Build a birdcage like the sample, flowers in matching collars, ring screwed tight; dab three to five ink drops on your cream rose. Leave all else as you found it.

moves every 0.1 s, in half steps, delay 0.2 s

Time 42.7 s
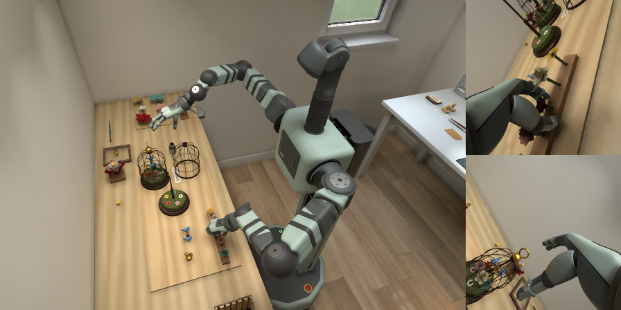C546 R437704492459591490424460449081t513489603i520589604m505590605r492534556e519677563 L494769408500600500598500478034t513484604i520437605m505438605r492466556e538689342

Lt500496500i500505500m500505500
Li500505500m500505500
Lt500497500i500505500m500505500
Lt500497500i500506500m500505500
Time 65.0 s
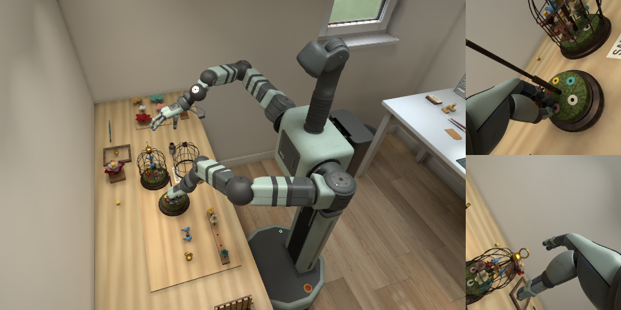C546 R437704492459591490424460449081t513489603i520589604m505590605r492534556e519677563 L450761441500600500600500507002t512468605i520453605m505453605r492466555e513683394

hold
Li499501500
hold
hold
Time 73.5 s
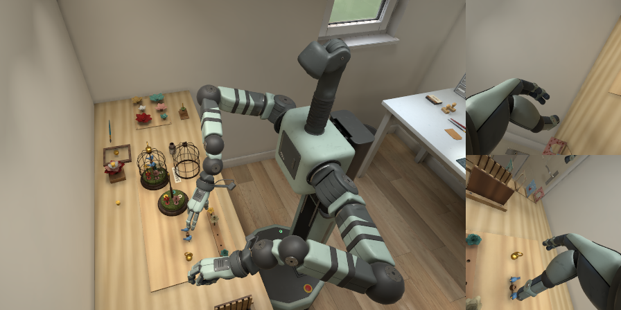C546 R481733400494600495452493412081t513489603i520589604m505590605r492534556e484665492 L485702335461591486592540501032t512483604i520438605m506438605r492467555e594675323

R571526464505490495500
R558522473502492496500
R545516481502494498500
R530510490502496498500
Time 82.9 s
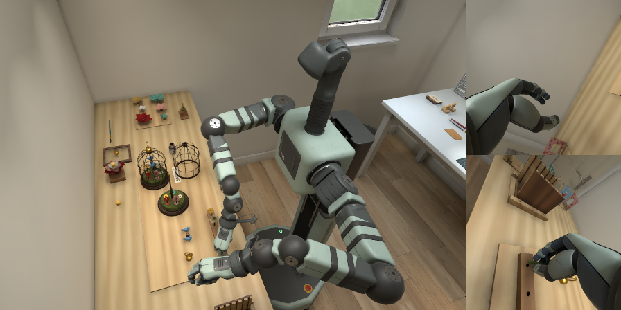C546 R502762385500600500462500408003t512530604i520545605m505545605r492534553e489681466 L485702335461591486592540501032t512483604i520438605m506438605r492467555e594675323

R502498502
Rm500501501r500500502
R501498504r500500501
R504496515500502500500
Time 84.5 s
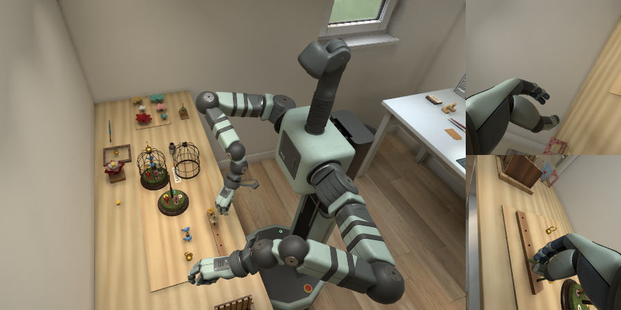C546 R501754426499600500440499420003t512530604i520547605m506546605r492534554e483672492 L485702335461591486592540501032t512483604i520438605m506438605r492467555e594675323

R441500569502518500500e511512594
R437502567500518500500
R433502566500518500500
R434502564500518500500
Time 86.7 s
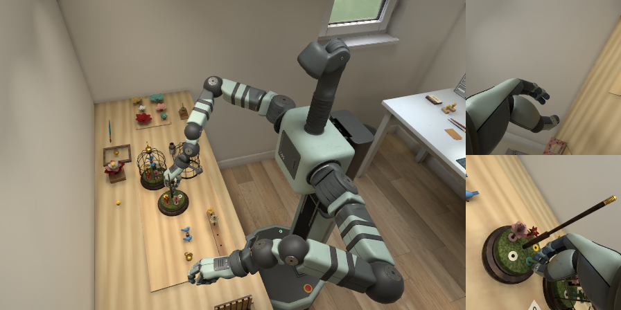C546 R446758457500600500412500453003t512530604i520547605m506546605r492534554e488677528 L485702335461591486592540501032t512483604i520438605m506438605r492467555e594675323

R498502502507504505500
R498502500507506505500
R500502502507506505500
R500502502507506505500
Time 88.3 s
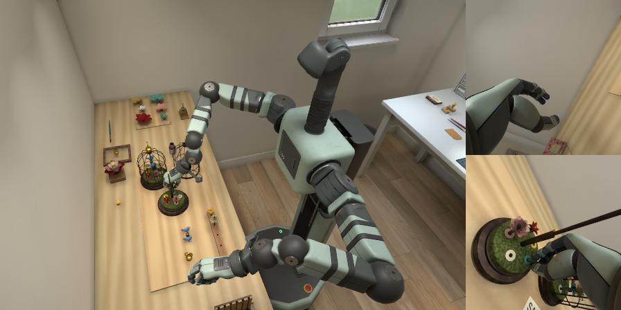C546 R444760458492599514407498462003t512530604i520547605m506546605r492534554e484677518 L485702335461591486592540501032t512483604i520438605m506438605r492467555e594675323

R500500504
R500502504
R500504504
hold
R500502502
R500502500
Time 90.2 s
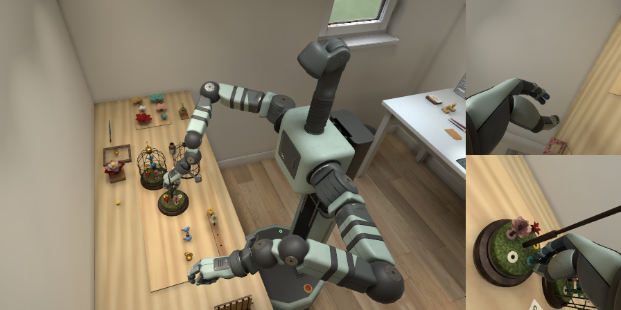C546 R444762457494599509407498462003t512530604i520546605m506546605r492534554e485678519 L485702335461591486592540501032t512483604i520438605m506438605r492467555e594675323

hold
hold
R504500500
R504500500498500498500
R502500500496500498500
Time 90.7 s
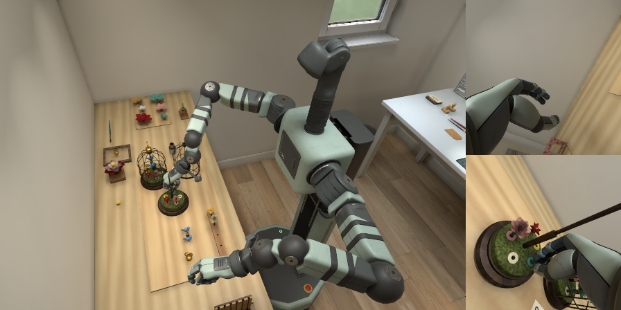C546 R444762457495600507407498462003t512530604i520546605m506546605r492534554e485678520 L485702335461591486592540501032t512483604i520438605m506438605r492467555e594675323

R502500498494500497500
R504500499492500497500
R504500499492500497500
R504500500492500497500
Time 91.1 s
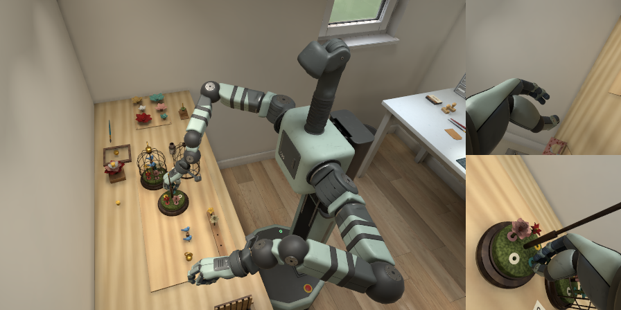C546 R444762456497600505407499462003t512530604i520546605m506546605r492534554e485679521 L485702335461591486592540501032t512483604i520438605m506438605r492467555e594675323

R502500500494500497500
R502500500
hold
hold
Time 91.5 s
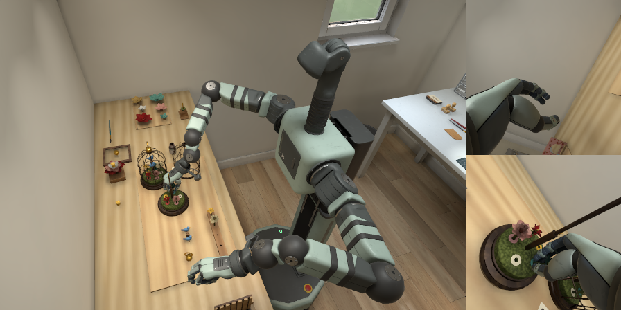C546 R445762456499600500407499462003t512530604i520546605m506547605r492534554e486680523 L485702335461591486592540501032t512483604i520438605m506438605r492467555e594675323

hold
hold
hold
R502500500
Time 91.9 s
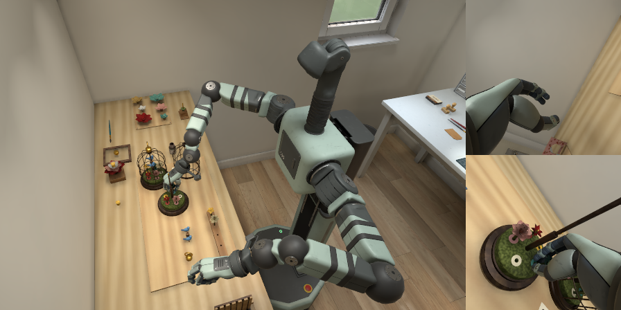C546 R445762455500600500407500463003t512530604i520546605m506547605r492534554e486680523 L485702335461591486592540501032t512483604i520438605m506438605r492467555e594675323

hold
R504500499
hold
hold
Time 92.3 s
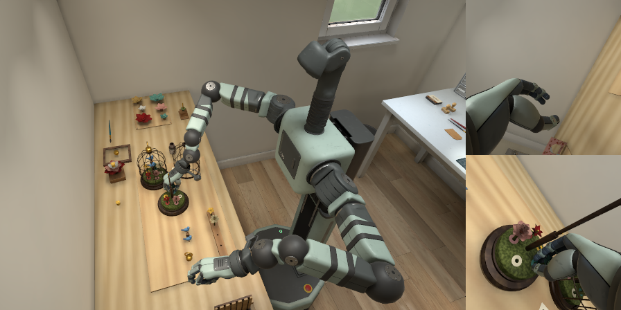C546 R445762455500600500407500462003t512530604i520546605m506547605r492534554e486680523 L485702335461591486592540501032t512483604i520438605m506438605r492467555e594675323

Ri500501500m500501500
Rt500498500i500504500m500503500r500500501
Rt500496500i500506500m500505500
hold
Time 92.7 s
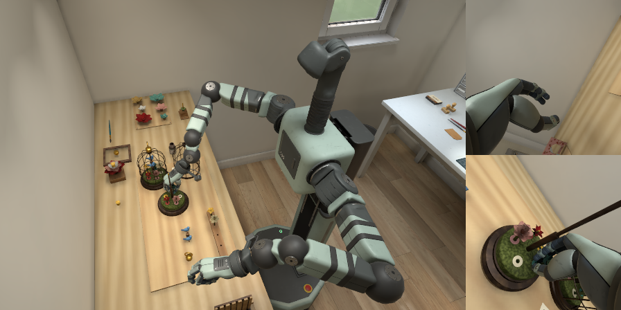C546 R445763455499600500407499462004t512530604i520546605m506547605r492534554e486680523 L485702335461591486592540501032t512483604i520438605m506438605r492467555e594675323

Ri500503500
hold
hold
hold
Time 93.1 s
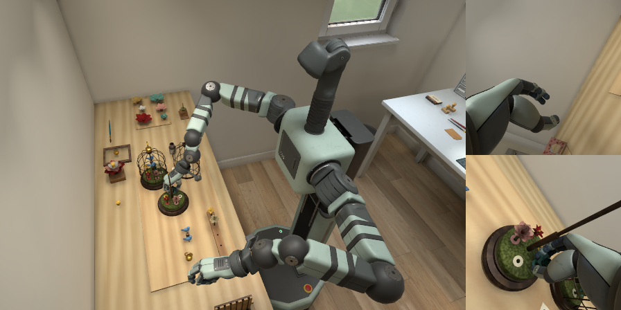C546 R445763455500600500407500462012t512527604i520551605m506552605r492534555e486680523 L485702335461591486592540501032t512483604i520438605m506438605r492467555e594675323

Rt500496500i500504500m500504500
Rt500493500i500508500m500507500
Rt500491500i500509500m500509500
hold
hold
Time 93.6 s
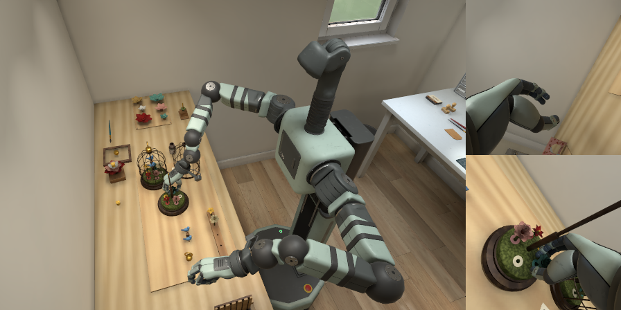C546 R445763455500600500407500462020t512523604i520555605m506556605r492534555e486680523 L485702335461591486592540501032t512483604i520438605m506438605r492467555e594675323

hold
R502496502
R502490502
R500476500
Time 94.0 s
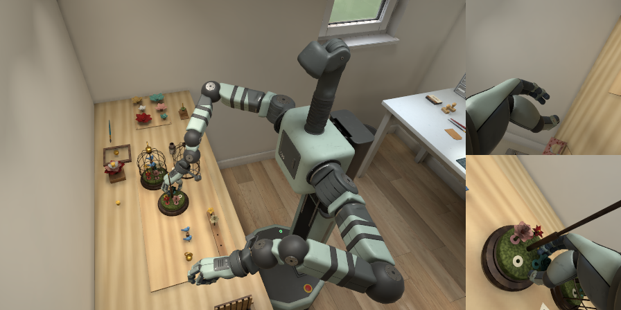C546 R445763455500600500407500462032t512517604i520562605m506562605r492534555e486680523 L485702335461591486592540501032t512483604i520438605m506438605r492467555e594675323

R500462500
R507464511497500508500t500496500i500504500m500503500
R515478524494500519500m500504500
R524494535490500531500
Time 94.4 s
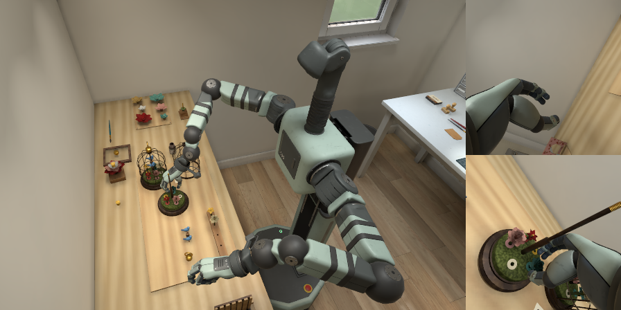C546 R445757455499600499407498462033t512517604i520562605m506562605r492534555e486677523 L485702335461591486592540501032t512483604i520438605m506438605r492467555e594675323

R534506536487498537500e537544577
R547506528488500533500e537552573
R558498507489500523500e527538546
R565490478491498511500e505518509
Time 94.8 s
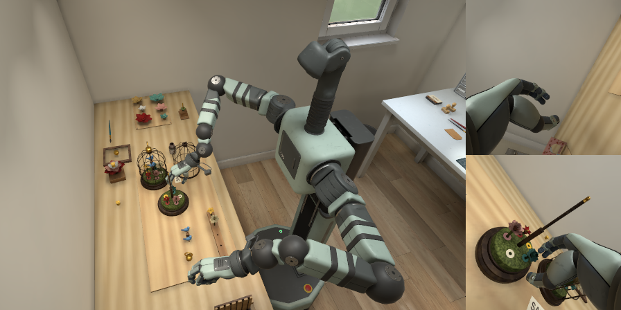C546 R450756461476597492411475463040t512513604i520565605m506566605r492534555e492681536 L485702335461591486592540501032t512483604i520438605m506438605r492467555e594675323

R572486455494498501500e481508475
R567484446499498494500e463502441
R548486454501496492500e457494424
R533488462503496492500e457488410
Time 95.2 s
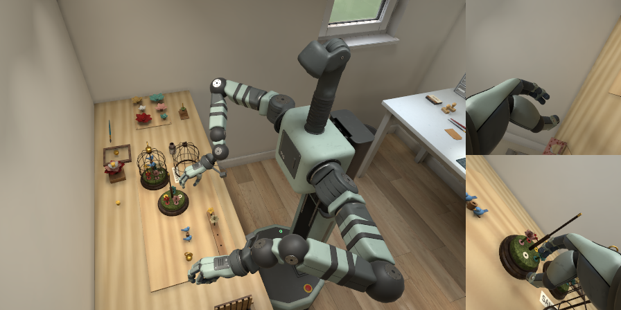C546 R464754455470595486413467464040t512513604i520565605m506566605r492534555e494686539 L485702335461591485592540501032t512483604i520438605m506438605r492467555e594675323

R528490467503498492500e462484403
R535488458505498491500e467470377
R546486441508498485500e476442352
R553480428510498483500e495418346
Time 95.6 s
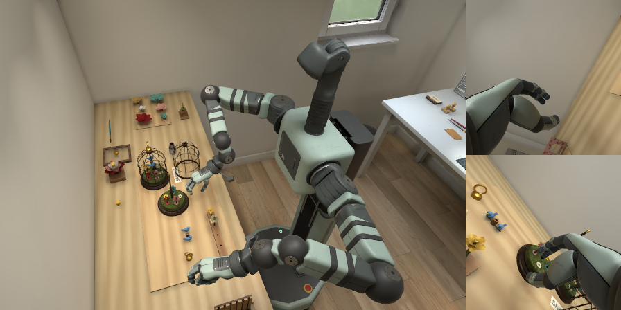C546 R472752446476596487412473461040t512513604i520565605m506566605r492534555e485684521 L485702335461591485592540501032t512483604i520438605m506438605r492467555e594675323

R556482424512498481500e515412365
R555482426510496481500e532416385
R555484430508496483500e542422402
R545486443508496485500e539442428
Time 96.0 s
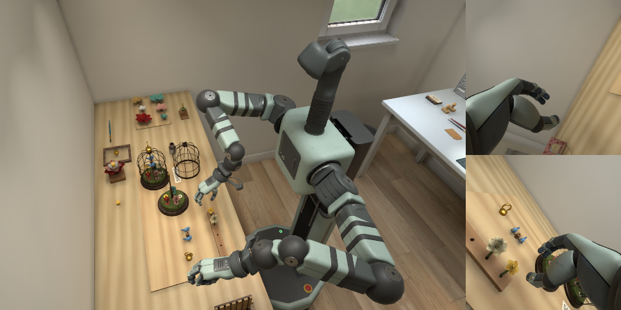C546 R483748430489599494411488457040t512513604i520565605m506566605r492534555e484668490 L485702334461591486592540501032t512483604i520438605m506438605r492467555e594675323

R533490460505496489500e525470459
R519494478503498492500e510494481
hold
R502498500
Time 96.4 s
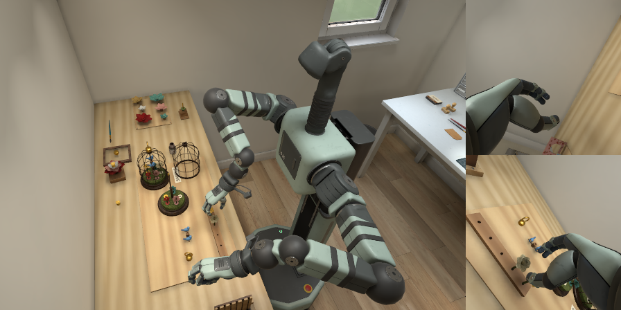C546 R492746419499600500411499454040t512513604i520565605m506566605r492534555e492656473 L486702335461591486592540501032t512483604i520438605m506438605r492467555e593675323

hold
hold
R500514500
R496530500
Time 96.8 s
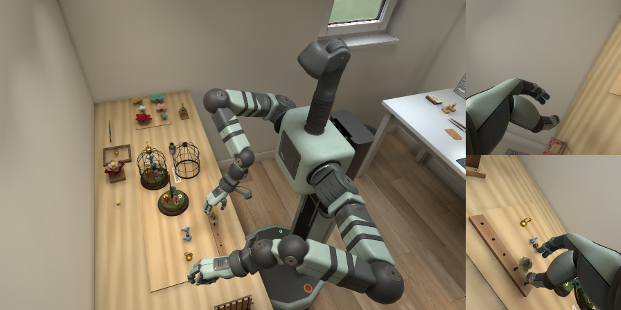C546 R493746419500600500411500454040t512513604i520565605m506566605r492534555e492656473 L485702335461591486592540501032t512483604i520438605m506438605r492467555e593675323

R496542500
R496544500
R500542502500498502500
R501536504
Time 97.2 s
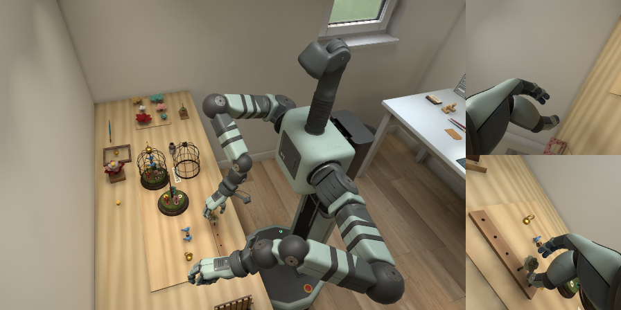C546 R492753418500600500411500454040t512513604i520565605m506566605r492534555e491660471 L485702335461591486592540501032t512483604i520438605m506438605r492467555e594675323

R503530504
R501524504
R501522504
R501520504
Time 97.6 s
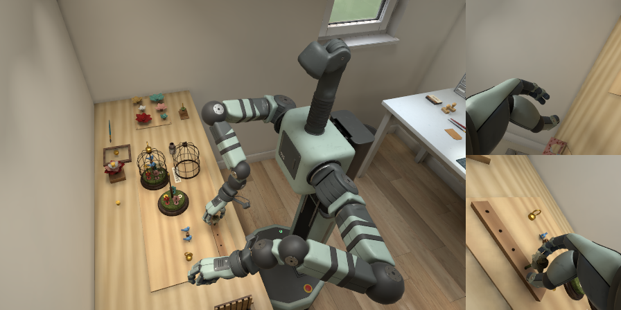C546 R492761418499600500412500453040t512513604i520565605m506566605r492534555e490666468 L485702335461591486592540501032t512483604i520438605m506438605r492467555e594675323

R501516504
R501510504
hold
R502500502
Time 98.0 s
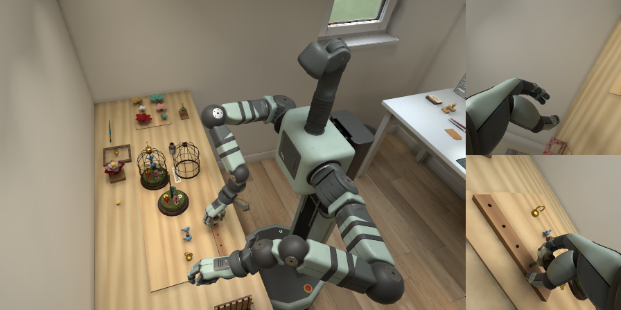C546 R492765418500600500412500453040t512513604i520565605m506566605r492534555e490669468 L485702335461591486592540501032t512483604i520438605m506438605r492467555e594675323

Rt500502500i500498500m500498500
Rt500505500i500495500m500495500
Ri500495500
Rt500504500i500495500m500495500
Rt500503500i500495500m500495500
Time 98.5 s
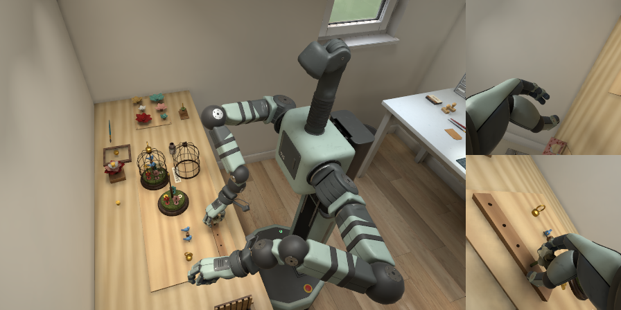C546 R492765418499600500412500453034t512516604i520562605m506563605r492534555e490670468 L485702335461591486592540501032t512483604i520438605m506438605r492467555e594675323

Rt500503500i500495500m500495500
Rt500503500i500495500m500495500
Rt500503500i500495500m500495500
Rt500504500i500495500m500495500
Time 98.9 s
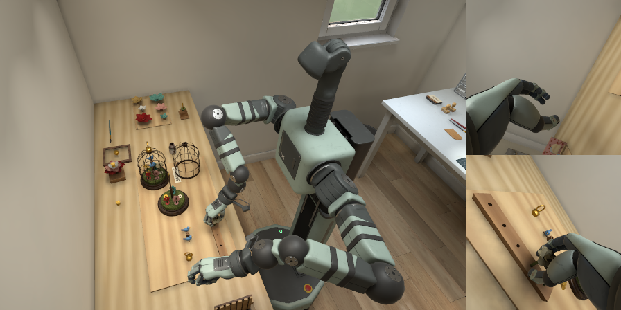C546 R492765418499600500412500453024t512520604i520556605m506557605r492534555e490670468 L485702335461591486592540501032t512483604i520438605m506438605r492467555e594675323

Ri500494500m500495500
Rt500504500i500494500m500495500
Rt500504500m500495500
Rt500504500
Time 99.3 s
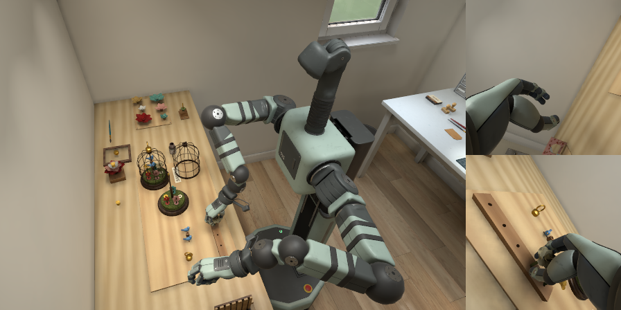C546 R492765418499600500412500453014t512523604i520550606m506551605r492534555e490670468 L485702335461591486592540501032t512483604i520438605m506438605r492467555e594675323

Rt501500500m500500499
hold
Rr500500499
hold
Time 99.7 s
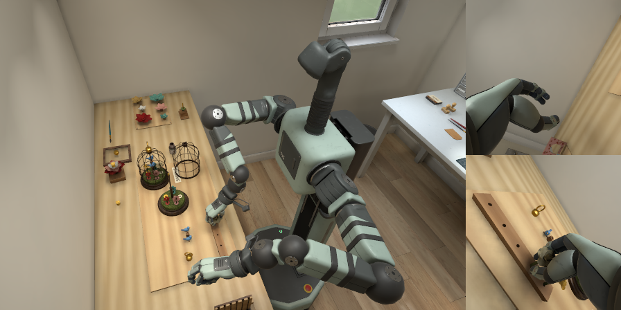C546 R492765418499600500412500453010t513525604i520548606m506547605r492534555e490670468 L485702335461591486592540501032t512483604i520438605m506438605r492467555e594675323

Rt499501500
hold
hold
Rt500501500
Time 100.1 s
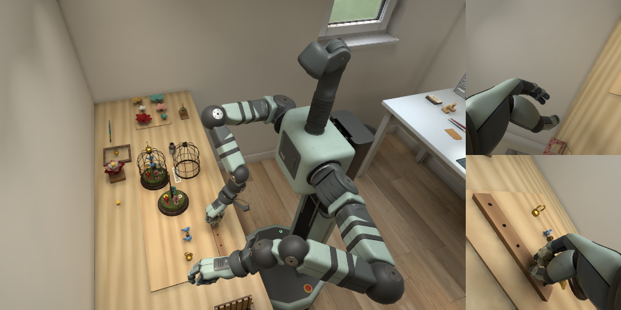C546 R492765418499600500412500453011t513524604i520547606m506548604r492534554e490670468 L485702335461591486592540501032t512483604i520438605m506438605r492467555e594675323

R502500502
R504502502
R504504500
R504506500t501502500i500498500m500499501
R506506501
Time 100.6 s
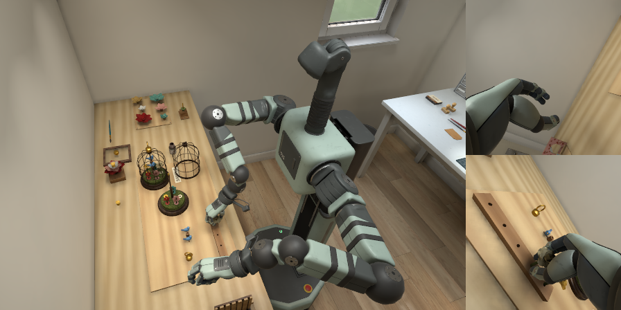C546 R492766418499600500411500453010t512525605i520547606m506548604r492534554e490670467 L485702335461591486592540501032t512483604i520438605m506438605r492467555e594675323

Ri500498499m500498500
hold
Rt500501500
R502500502
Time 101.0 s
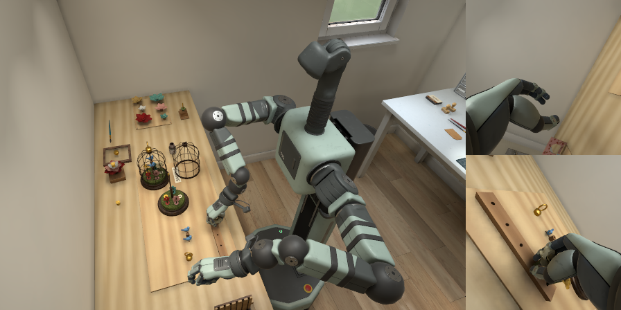C546 R492767418500600500411500453008t513526605i520545606m506547605r492534554e490671466 L485702335461591486592540501032t512483604i520438605m506438605r492467555e594675323

hold
hold
hold
hold
R500498502
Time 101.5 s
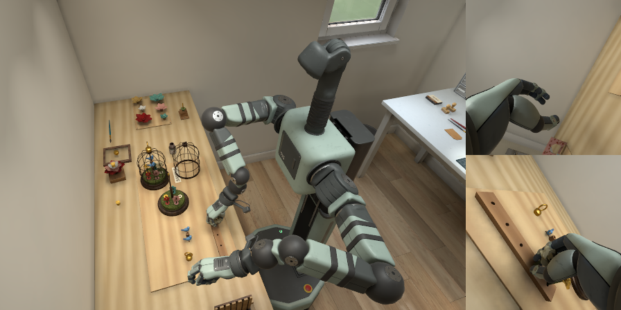C546 R492767418499600500411500453007t513526605i520545605m506547605r492534554e490671466 L485702335461591486592540501032t512483604i520438605m506438605r492467555e594675323

R498498502
hold
hold
R500498502
Rt500502499e495508507
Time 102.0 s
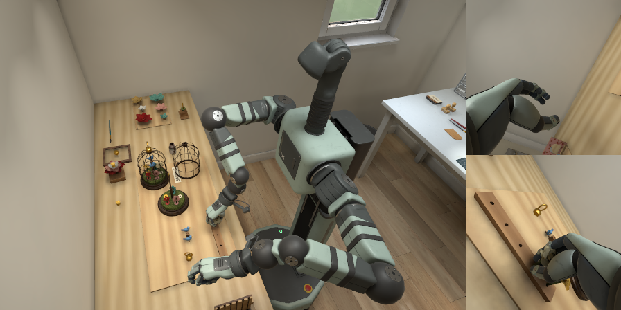C546 R492767418499600500412500453007t513526605i520545605m506546605r492534554e490671467 L485702335461591486592540501032t512483604i520438605m506438605r492467555e594675323

R500500502
R499500506
R497498508i500499500
Rt499500500
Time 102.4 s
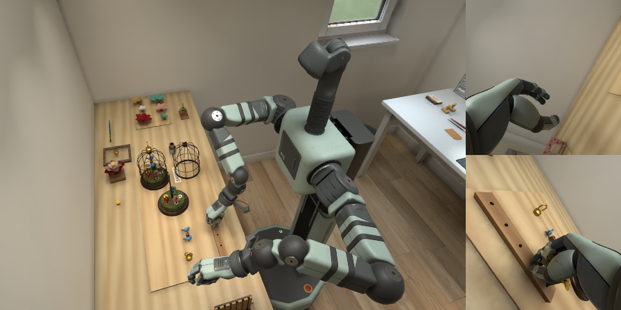C546 R492767418500600500412500453006t513527604i520545605m506546605r492534554e489672468 L485702335461591486592540501032t512483604i520438605m506438605r492467555e594675323

R500498504
R501500504
hold
hold
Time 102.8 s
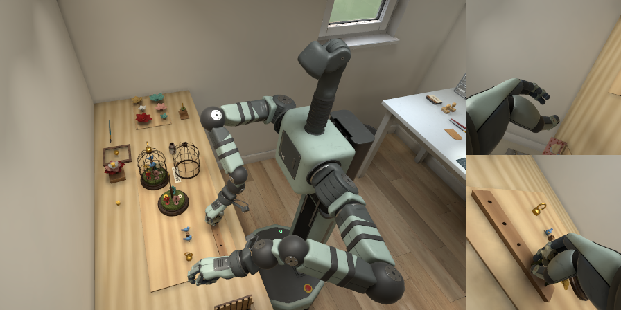C546 R491767419499600500412500453005t512527604i520544605m506546605r492534554e489672468 L485702335461591486592540501032t512483604i520438605m506438605r492467555e594675323

R502498502
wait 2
Ri500501500
Rt500499500m500501500
Rt500498500i500502500m500502500
Rt500498500
Rt500498500i500502500m500502500
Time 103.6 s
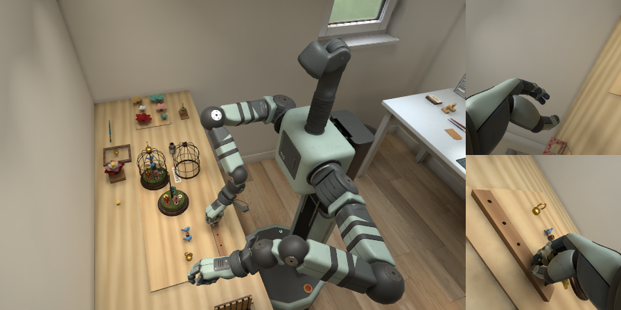C546 R491767419499600500412500453006t512527604i520545605m506546605r492534554e489672469 L485702335461591486592540501032t512483604i520438605m506438605r492467555e594675323

Ri500506500m500504500r500500501
Rt501500500
Rt501501500
R502498502502500502500t501502500
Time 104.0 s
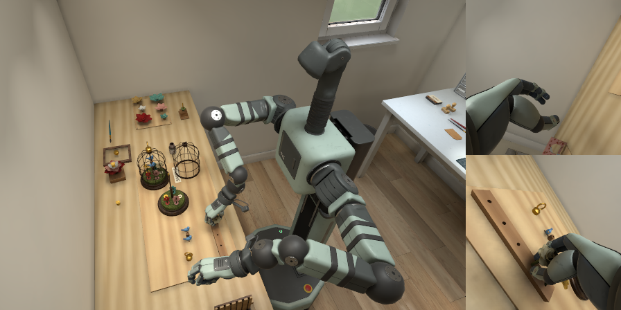C546 R491767419499600500411500453011t512525604i520548605m506549605r492534554e489672469 L485702335461591486592540501032t512483604i520438605m506438605r492467555e594675323

R504498500503500504500
R504496499505500507500
R506496499505500507500
R506498501507500509500
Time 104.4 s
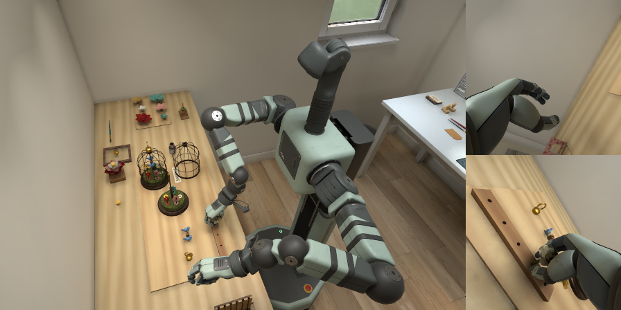C546 R491767419498600501412499453013t513526604i520552605m506552605r492534555e490672467 L485702335461591486592540501032t512483604i520438605m506438605r492467555e594675323

R504498500507500509500
R504498500507500509500
R504496500507500509500
R506496501507500509500
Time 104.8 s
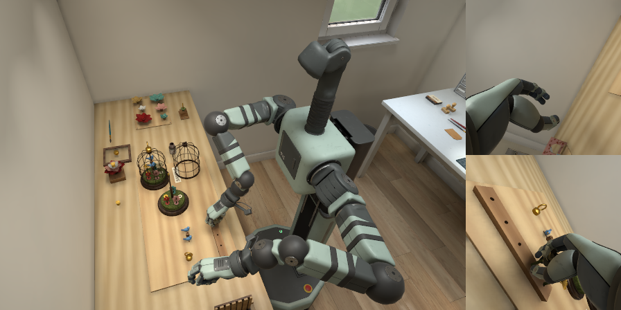C546 R492766418492600506412496453013t513527604i520552605m506552605r492534555e493672461 L485702335461591486592540501032t512483604i520438605m506438605r492467555e594675323

R506496501505500507500
R504498500503500504500e517492480
hold
R502500502502500500500
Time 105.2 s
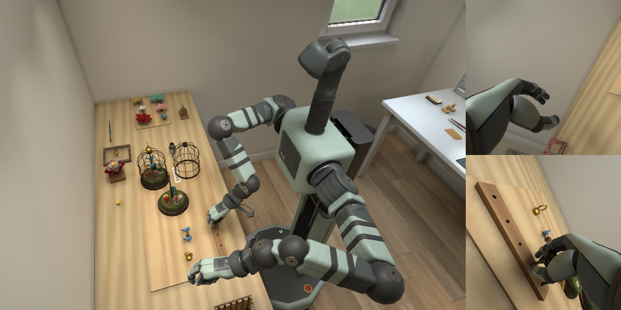C546 R493766418486598511412493453013t513527604i520552605m506552605r492534555e496672455 L485702335461591486592540501032t512483604i520438605m506438605r492467555e593675323

hold
Rt500502500i500498500m500497500
Rt500503500i500496500m500496500
Rm500496500
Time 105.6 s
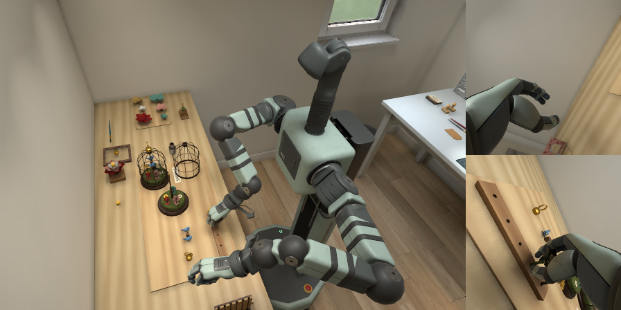C546 R492766418485598512412493453013t513527604i520552605m506552605r492534555e498671454 L485702335461591486592540501032t512483604i520438605m506438605r492467555e593675323

Rt500499500i500499500m499500500
Rt500499500i500502500
Rt500501500i500501500m499500500r500500499
Rt500501500m500499500
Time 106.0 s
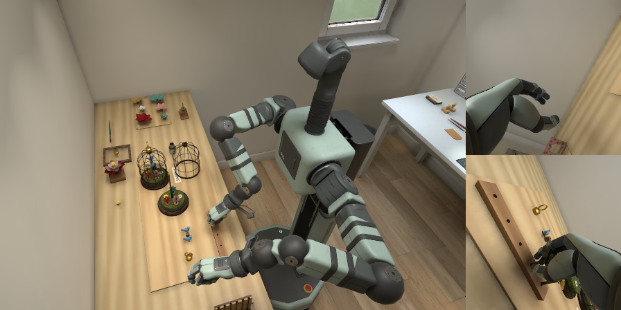C546 R493766418486598512412493453008t513528604i520549605m505549605r492534555e498671454 L485702335461591486592540501032t512483604i520438605m506438605r492467555e593675323

Ri500499500
hold
hold
hold
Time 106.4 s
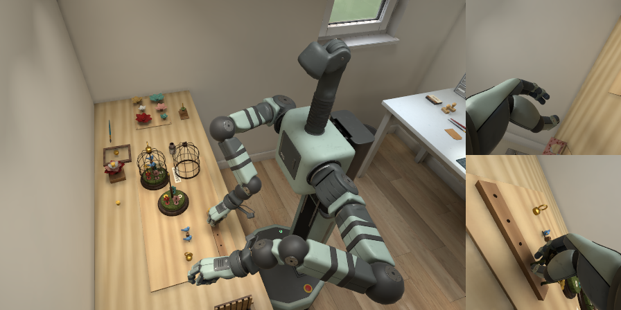C546 R493766418486598512412493453008t513528604i520550605m505548605r492534554e498671454 L485702335461591486592540501032t512483604i520438605m506438605r492467555e593675323

R501500504
R501502504
R500506504
R500506502
R502504502
R502502502
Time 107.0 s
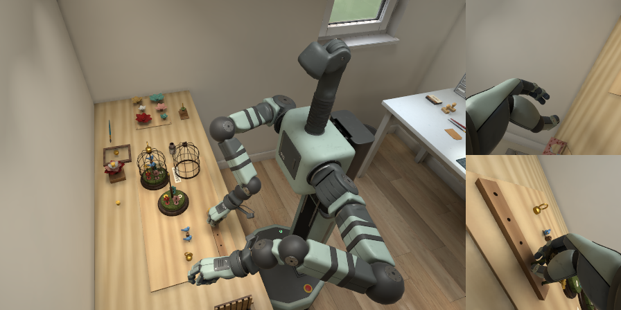C546 R492767418486598513412493453008t513528604i520549605m505548605r492534554e498672454 L485702335461591486592540501032t512483604i520438605m506438605r492467555e593675323

hold
R502500502
hold
hold
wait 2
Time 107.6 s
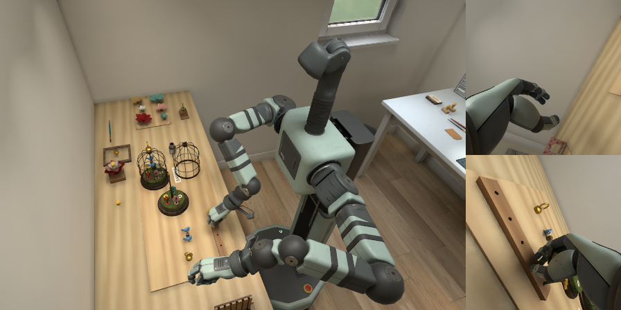C546 R492768418486598512412493453007t513529604i520549605m505548605r492534554e498672454 L485702335461591486592540501032t512483604i520438605m506438605r492467555e593675323

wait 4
R502498502
R502496502
R502492502
R502490500
R504488500
R504484500
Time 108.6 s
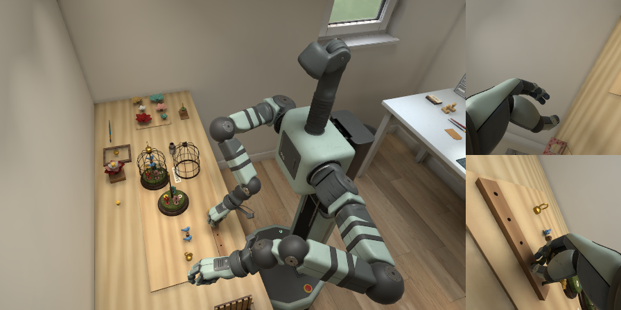C546 R492767418486598512412493453007t513529604i520549605m505548605r492534554e498672454 L485702335461591486592540501032t512483604i520438605m506438605r492467555e593675323

R504478500498500500500
R504474500496500498500
R502468502495500493500e493464521
R500464504491500491500e497452526
